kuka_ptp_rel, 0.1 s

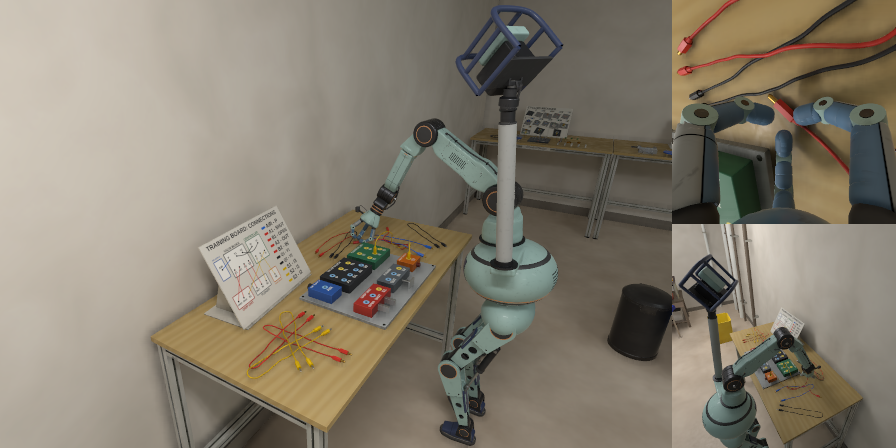R joints 7 44 103 81 29 50, 567 46 838, 37 42 -83, -55 -62 -56, 22, tips 0 -19 132, 16 10 133, -16 9 133. Torso joints 290. Base. Camera -272 1586 1661, 48 -78 -39, -85 -53 0

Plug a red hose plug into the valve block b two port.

PTP_REL {A1 -0.18, A2 0.66, A3 -0.53, A4 0.34, A5 -0.12, A6 -0.21}
